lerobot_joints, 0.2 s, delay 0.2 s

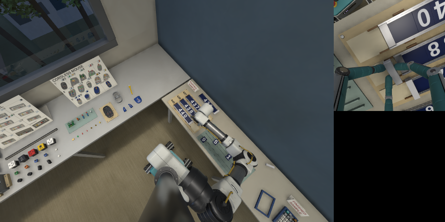R joints 56 16 -89 107 51 -92 65, 461 73 30, 10 -1 -100, 91 41 8, 19, tips 0 -15 199, 16 9 200, -14 6 199. Torso joints 454. Base. Camera 20 35 1145, 26 25 -93, 69 -72 0
{"j1.pos": 56.1, "j2.pos": 16.1, "j3.pos": -88.6, "j4.pos": 106.6, "j5.pos": 50.5, "j6.pos": -92.0, "j7.pos": 65.5, "grip.pos": 11, "thumb_x.pos": 0.0, "thumb_y.pos": -14.9, "thumb_z.pos": 198.7, "index_x.pos": 15.9, "index_y.pos": 9.0, "index_z.pos": 200.0, "middle_x.pos": -13.5, "middle_y.pos": 6.2, "middle_z.pos": 198.8, "t1.pos": 453.8, "forward.pos": 0.0, "left.pos": 0.0, "turn_left.pos": 0.0}

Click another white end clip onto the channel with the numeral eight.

{"j1.pos": 55.8, "j2.pos": 12.6, "j3.pos": -86.4, "j4.pos": 100.9, "j5.pos": 53.8, "j6.pos": -92.4, "j7.pos": 67.1, "grip.pos": 3, "thumb_x.pos": 0.0, "thumb_y.pos": -12.6, "thumb_z.pos": 198.2, "index_x.pos": 10.8, "index_y.pos": 4.9, "index_z.pos": 198.1, "middle_x.pos": -9.8, "middle_y.pos": 6.2, "middle_z.pos": 197.3, "t1.pos": 453.8, "forward.pos": 0.0, "left.pos": 0.2, "turn_left.pos": 0.0}
